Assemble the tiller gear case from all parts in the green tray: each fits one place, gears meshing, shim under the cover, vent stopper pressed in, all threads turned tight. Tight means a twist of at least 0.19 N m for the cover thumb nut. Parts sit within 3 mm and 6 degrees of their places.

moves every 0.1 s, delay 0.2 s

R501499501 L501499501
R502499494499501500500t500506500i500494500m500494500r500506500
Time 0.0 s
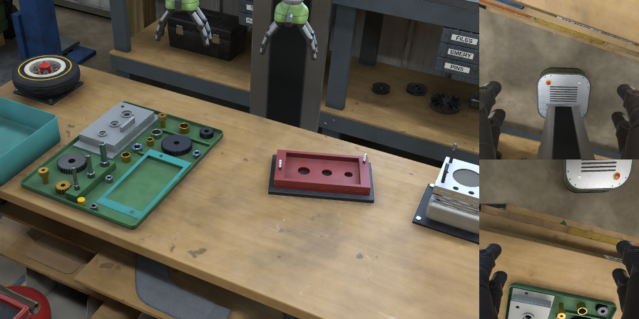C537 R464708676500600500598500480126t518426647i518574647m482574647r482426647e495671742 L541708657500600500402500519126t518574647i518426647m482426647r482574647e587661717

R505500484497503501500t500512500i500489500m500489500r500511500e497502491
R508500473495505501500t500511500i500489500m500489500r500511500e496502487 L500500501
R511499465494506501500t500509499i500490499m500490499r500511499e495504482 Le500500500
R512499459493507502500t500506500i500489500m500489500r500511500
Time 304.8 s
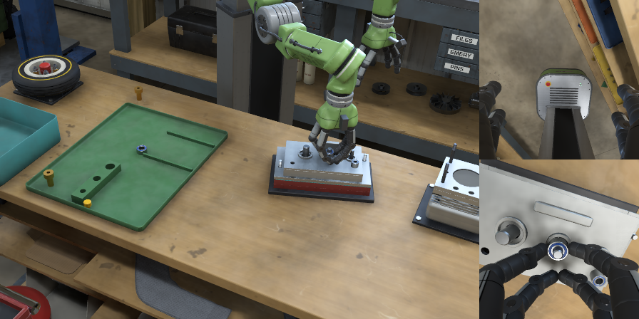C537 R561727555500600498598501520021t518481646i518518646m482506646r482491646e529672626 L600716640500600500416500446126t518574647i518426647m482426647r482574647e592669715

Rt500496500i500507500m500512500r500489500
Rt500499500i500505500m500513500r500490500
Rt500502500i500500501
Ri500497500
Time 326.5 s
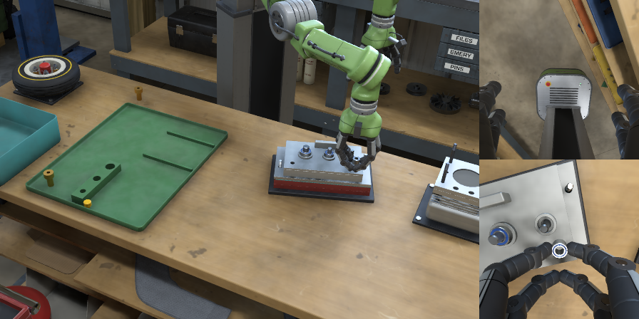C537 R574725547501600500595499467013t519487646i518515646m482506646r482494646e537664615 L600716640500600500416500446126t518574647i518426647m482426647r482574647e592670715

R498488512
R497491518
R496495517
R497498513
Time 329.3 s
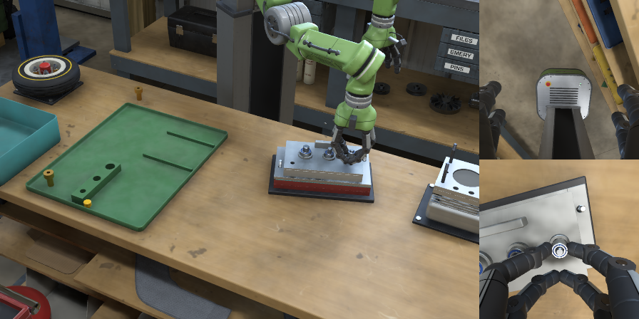C537 R572725554501600500594499467013t519487646i518515646m482506646r482494646e535670621 L600716640500600500416500446126t518574647i518426647m482426647r482574647e592670715

R500499500496499501500
R501500500494499501500
R501500501495500501500
R500500502497501501500
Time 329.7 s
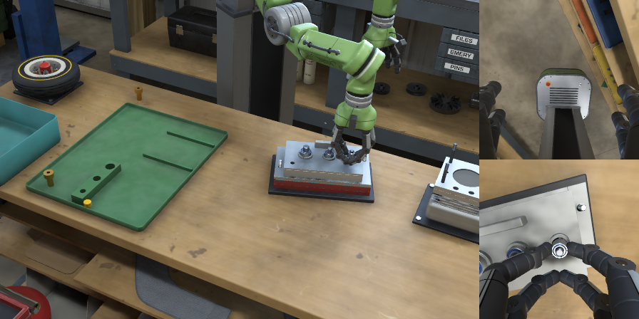C537 R572726554500600497595499468013t519487646i518515646m482506646r482494646e535671622 L600716640500600500416500446126t518574647i518426647m482426647r482574647e592670715

R500500502498500501500
hold
R500500503
hold
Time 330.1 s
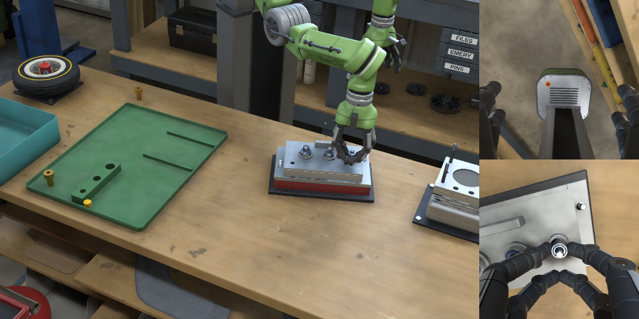C537 R572726554499600493595499468013t519486646i518515646m482506646r482494646e535673625 L600716640500600500416500446126t518574647i518426647m482426647r482574647e592670715

R500501502502500499500
R499501500503500499500
R499501499504500499500
R499500499504500498500
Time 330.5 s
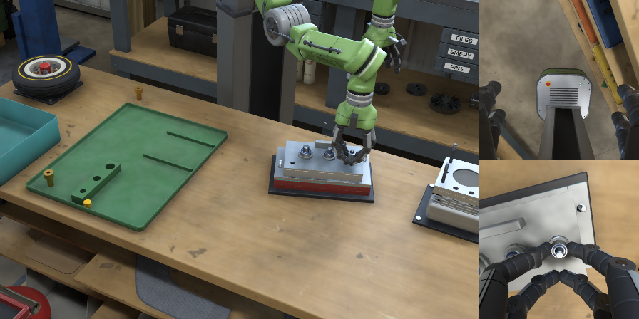C537 R573726554499600495595499468013t519486646i518515646m482506646r482494646e535673625 L600716640500600500416500446126t518574647i518426647m482426647r482574647e592670715

R499500500503500499500
hold
hold
hold
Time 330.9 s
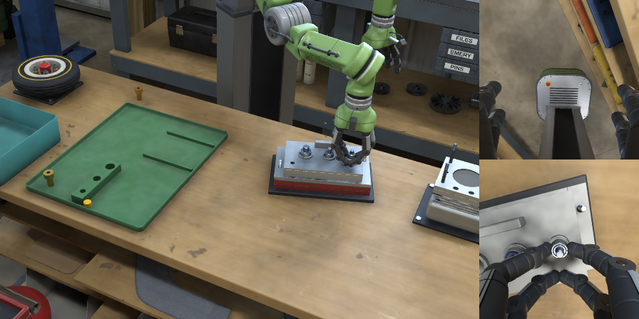C537 R572727554501600499595499468013t519487646i518515646m482506646r482494646e535671622 L600716640500600500416500446126t518574647i518426647m482426647r482574647e592670715

hold
R499500501
R499501500
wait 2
Rt500505498i500493498m500494497r500506497
Rt500502499i500497499m500498499r500502499
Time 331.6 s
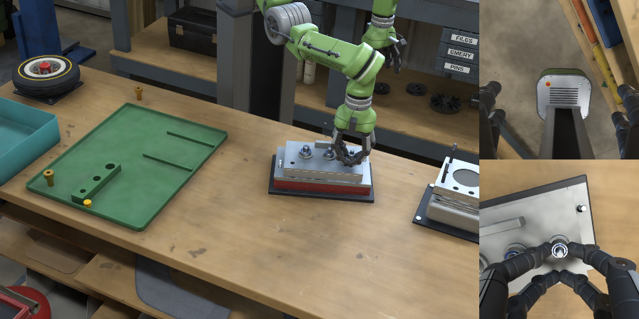C537 R572727554501600500595499468013t519487646i518516646m482506646r482494646e535671622 L600716640500600500416500446126t518574647i518426647m482426647r482574647e592670715

Rt500499500i500501500m500501500r500499500
Rt500499500i500501500m500501500r500499500
Rt500498500i500502500m500502500r500498500
Rt500497500i500502500m500502500r500498500
Rt500494500i500505500m500506500r500494500
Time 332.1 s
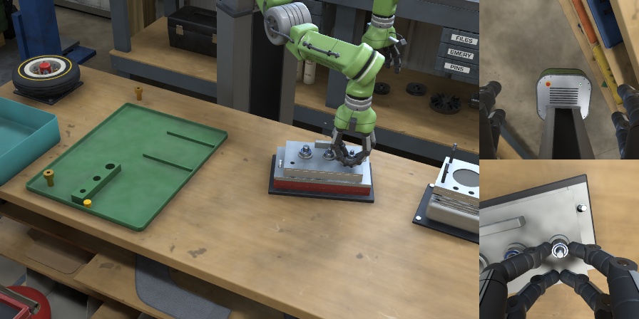C537 R572727554501600500595499468016t519486646i518517646m482508646r482493646e535671622 L600716640500600500416500446126t518574647i518426647m482426647r482574647e592670715

Rt500493500i500506500m500510500r500490500
Rt500495501
Rt500500501i500501501m500506501r500494501
Rt500502501i500498501r500497501
